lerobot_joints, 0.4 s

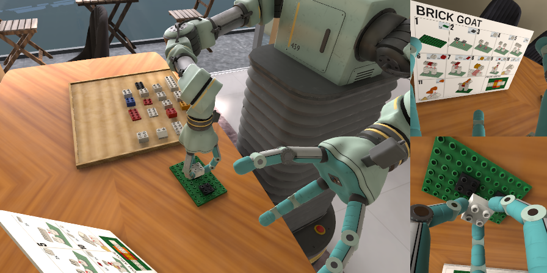R joints 76 1 -85 82 -143 113 129, 481 78 802, 2 0 -100, -7 100 0, 31, tips 0 -22 146, 20 11 146, -22 12 146. L joints -36 98 37 130 -161 54 24, 539 400 1049, 92 -2 -39, 31 -57 76, 142, tips 0 82 147, 71 -41 147, -71 -41 147. Torso joints 288. Base. Camera 718 524 1345, -38 -66 -65, -88 47 4
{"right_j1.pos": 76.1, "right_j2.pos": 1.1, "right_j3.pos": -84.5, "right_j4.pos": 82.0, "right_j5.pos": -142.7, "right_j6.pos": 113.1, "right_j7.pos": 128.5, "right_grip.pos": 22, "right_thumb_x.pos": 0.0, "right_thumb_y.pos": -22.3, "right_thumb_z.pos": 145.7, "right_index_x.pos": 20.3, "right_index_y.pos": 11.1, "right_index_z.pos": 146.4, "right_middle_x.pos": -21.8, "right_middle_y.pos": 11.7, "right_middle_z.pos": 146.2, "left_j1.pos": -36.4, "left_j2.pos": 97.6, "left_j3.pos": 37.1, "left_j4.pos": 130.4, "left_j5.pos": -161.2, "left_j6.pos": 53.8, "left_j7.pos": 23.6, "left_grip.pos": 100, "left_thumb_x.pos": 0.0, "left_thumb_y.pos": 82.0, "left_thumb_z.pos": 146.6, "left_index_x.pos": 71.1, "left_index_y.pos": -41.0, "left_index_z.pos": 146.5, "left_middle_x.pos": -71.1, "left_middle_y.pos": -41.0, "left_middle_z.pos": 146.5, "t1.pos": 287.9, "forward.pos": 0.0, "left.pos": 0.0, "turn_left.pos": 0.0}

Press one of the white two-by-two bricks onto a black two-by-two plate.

{"right_j1.pos": 73.9, "right_j2.pos": -4.7, "right_j3.pos": -85.5, "right_j4.pos": 76.4, "right_j5.pos": -143.8, "right_j6.pos": 110.6, "right_j7.pos": 129.0, "right_grip.pos": 11, "right_thumb_x.pos": 0.0, "right_thumb_y.pos": -9.8, "right_thumb_z.pos": 140.3, "right_index_x.pos": 1.5, "right_index_y.pos": 3.4, "right_index_z.pos": 137.7, "right_middle_x.pos": -3.1, "right_middle_y.pos": 2.1, "right_middle_z.pos": 137.4, "left_j1.pos": -36.5, "left_j2.pos": 97.7, "left_j3.pos": 37.2, "left_j4.pos": 130.5, "left_j5.pos": -161.3, "left_j6.pos": 53.9, "left_j7.pos": 23.7, "left_grip.pos": 100, "left_thumb_x.pos": 0.0, "left_thumb_y.pos": 82.0, "left_thumb_z.pos": 146.6, "left_index_x.pos": 71.1, "left_index_y.pos": -41.1, "left_index_z.pos": 146.5, "left_middle_x.pos": -71.1, "left_middle_y.pos": -41.0, "left_middle_z.pos": 146.5, "t1.pos": 287.9, "forward.pos": 0.0, "left.pos": 0.2, "turn_left.pos": 0.0}
